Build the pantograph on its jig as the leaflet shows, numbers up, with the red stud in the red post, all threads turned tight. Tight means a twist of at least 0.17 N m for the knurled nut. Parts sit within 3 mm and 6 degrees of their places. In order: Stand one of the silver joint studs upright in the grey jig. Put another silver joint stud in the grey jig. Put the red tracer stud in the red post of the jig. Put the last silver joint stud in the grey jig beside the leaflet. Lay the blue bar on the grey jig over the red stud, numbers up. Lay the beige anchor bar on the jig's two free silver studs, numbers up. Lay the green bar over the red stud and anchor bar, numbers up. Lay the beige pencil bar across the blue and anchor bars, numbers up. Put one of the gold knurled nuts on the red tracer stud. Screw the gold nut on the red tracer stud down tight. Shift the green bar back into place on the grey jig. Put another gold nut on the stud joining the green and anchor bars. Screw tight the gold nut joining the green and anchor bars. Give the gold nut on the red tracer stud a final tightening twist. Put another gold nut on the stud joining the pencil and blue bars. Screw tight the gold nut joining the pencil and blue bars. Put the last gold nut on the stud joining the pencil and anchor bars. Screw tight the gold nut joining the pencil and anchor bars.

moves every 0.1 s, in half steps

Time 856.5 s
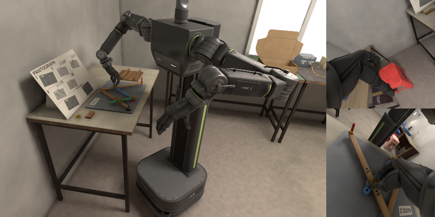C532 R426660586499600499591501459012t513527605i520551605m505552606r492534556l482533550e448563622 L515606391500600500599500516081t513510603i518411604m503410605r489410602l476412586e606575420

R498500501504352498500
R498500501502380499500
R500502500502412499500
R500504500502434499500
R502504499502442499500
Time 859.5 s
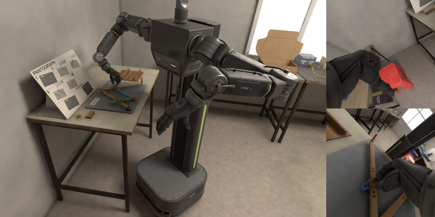C532 R426660586499600499600501502011t513527604i520552605m505551605r492534556l482533550e443565619 L515606391500600500599500516081t513510603i518411604m503410605r489410602l476412586e607575420

R500498500502418499500
R500500500502438499500
R500500500500446500500
R501500502500448500500e484498488 Le502500499
R502500499500456500500
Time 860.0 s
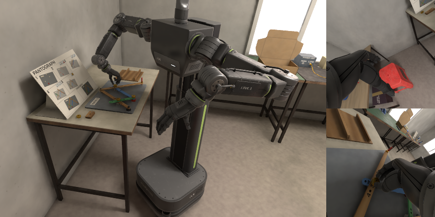C532 R426660586500600500591500542011t513527604i520552605m505551605r492534556l482533550e438566616 L515606391500600500599500516081t513510603i518411604m503410605r489410602l476412586e606574420

R503500501502470499500
hold
hold
hold
hold
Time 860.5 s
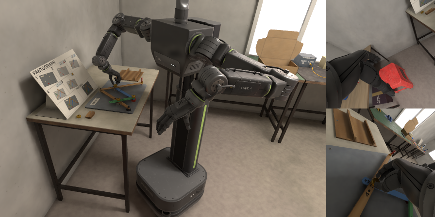C532 R426660586500600500584500554011t513527604i520552605m505551605r492534556l482533550e437566615 L515606391500600500599500516081t513510603i518411604m503410605r489410602l476412586e606574420

R501508502500550500500
R501514502500598500500
R501514502500636500500
R501508502501652502500
R499508503501658502500
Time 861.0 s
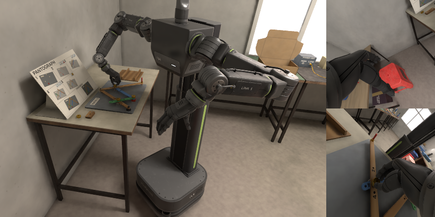C532 R427661586500600501598500483012t512527604i520552605m505550604r492534556l482533550e440564617 L515606391500600500599500516081t513510603i518411604m503410605r489410602l476412586e606574420

R497508504501658502500
R497508504500658500500t501501500m500502502
R497506504500658500500m500503502
R497506506501660502500t502501500e578476539
R498506508503660501500m500504502e606494547
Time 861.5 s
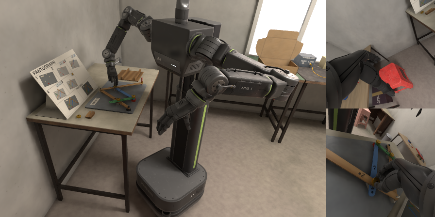C532 R426661586500600501528501404011t512527604i520552605m505550604r492534556l482533550e451556623 L515606391500600500599500516081t513510603i518411604m503410605r489410602l476412586e607574420

R501504506501660502500m500504503e627510549
R504502503498642501500
R503496501496560500500m500503503
R500494500497466499500t499499500
R497494499497392499500
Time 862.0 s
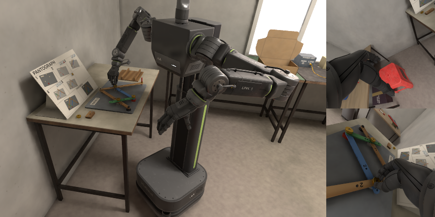C532 R426660586500600501480501402013t513527604i520552605m505553607r492534556l482533550e467557630 L516606391500600500599500516081t513510603i518411604m503410605r489410602l476412586e606575420

R497496499499358498500
R499498503499346498500m500499499
R501498502501344497500m500498498
R502500504501342497500
R501500502501342497500m500499499
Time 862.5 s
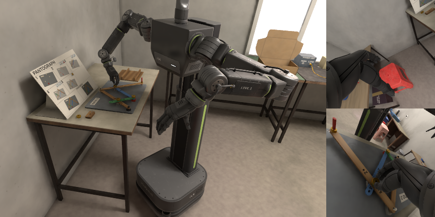C532 R426660586500600500569500428012t512527604i520552605m505552605r492534556l482533550e451562624 L515606391500600500599500516081t513510603i518411604m503410605r489410602l476412586e606575420

R499500503501342497500
R498500501502348499500
R498500501502378499500
R500502500502410499500
R500502500500436500500
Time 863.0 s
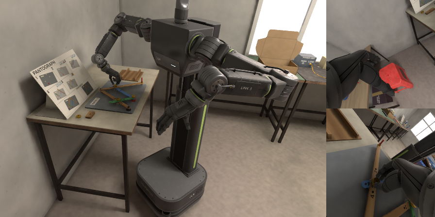C532 R426661586500600501598500519012t512527604i520552605m505552605r492534556l482533550e440565617 L515606391500600500599500516081t513510603i518411604m503410605r489410602l476412586e606575420

R501504502500448500500
R502504499500452500500
R502504499500454500500
R503504501
R501506502500526500500e495494496 Le502500499
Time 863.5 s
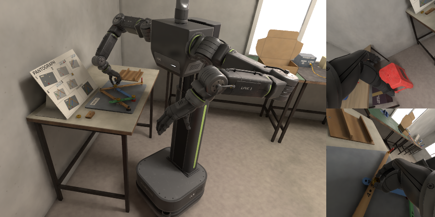C532 R426661586500600500588500547012t512527604i520552605m505551604r492534556l482533550e437567615 L515606391500600500599500516081t513510603i518411604m503410605r489410602l476412586e606575420

R501508502502586499500
R501508502500630500500m500501501
R498508501501650502500t501501500
R498506501501656502500t501506499i500498500m500500501r500500499l500500499
R496506502501658502500t501508498i500497499r500500497l501500498
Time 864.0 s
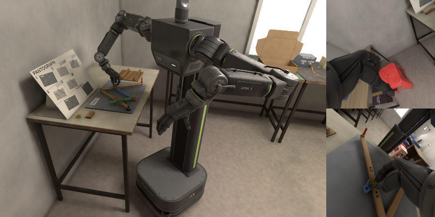C532 R426662586501600501592500460011t512527604i520551605m505550604r492534555l482533549e441562618 L515606391500600500599500516081t513510603i518411604m503410605r489410602l476412586e606575420

R497506504501660502500
R497506504501660502500m500499500l501500498e562468534
R497506506501660502500r500500498l500500498e588482545
R498506508501660502500r500500498e615500551
R500504504500662500500r500500498l500500498e627510549
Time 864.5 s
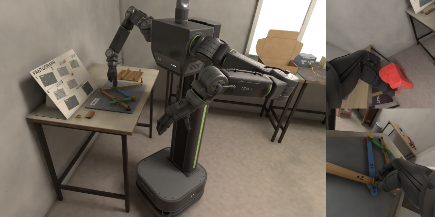C532 R426661586500600502505502400007t512530603i520551604m505549604r492534551l482533546e455556626 L516606391500600500599500516081t513510603i518411604m503410605r489410602l476412586e606575420

R501500502498640501500i499498500r500500498l500501498
R501496502497552499500r500501498
R498492501497458499500
R498492501497388499500t501502500m500501501
R498494501499358498500t500495502i500502501m500503502r500498504l500498503
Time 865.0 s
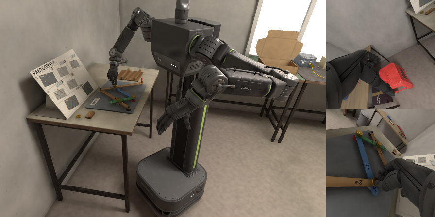C532 R426660586500600500502500400004t513533603i520549605m505549604r492535549l482534545e464558629 L515606391500600500599500516081t513510603i518411604m503410605r489410602l476412586e606575420

R499498503499348498500t500494502
R499498503499344498500
R499500503501344497500r500500502l500500501
R501500502501342497500l501500501
R499500503502342499500l501500501
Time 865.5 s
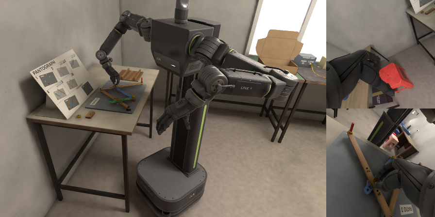C532 R426660586500600500585500447012t513527605i520552606m505552606r492533554l482532548e447563622 L515606391500600500599500516081t513510603i518411604m503410605r489410602l476412586e606575420

R498498501502350499500r500501501l500500501
R498500501502382499500l500500501
R500502500502414499500
R500504500502438499500r500500501
R500504500502448499500l500501501
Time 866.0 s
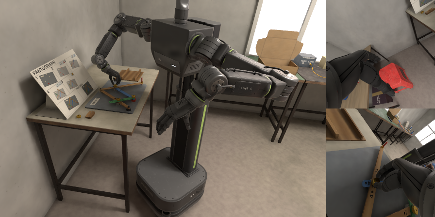C532 R426661586500600501596500528012t513527605i520552606m505552606r492533555l482532549e439566616 L515606391500600500599500516081t513510603i518411604m503410605r489410602l476412586e606575420

R502504499500452500500
R503504501500454500500
R503506501500484500500
R501508502500542500500m500501500e497492499
R501508502500600500500e508484507 Le503492501
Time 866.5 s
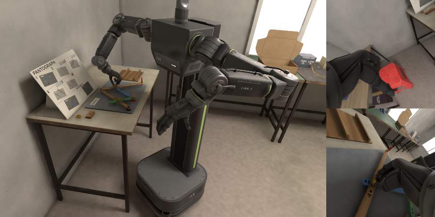C532 R426661586501600501594499535011t512527605i520552606m505550604r492533556l482533550e437567615 L515606391500600500599500516081t513510603i518411604m503410605r489410602l476412586e606575420

R501508502500638500500m500502501e520478516
R499508503501654502500e531472524 Le499498498
R499508503501658502500m500503502
R497506504501660502500
R497508504501660502500
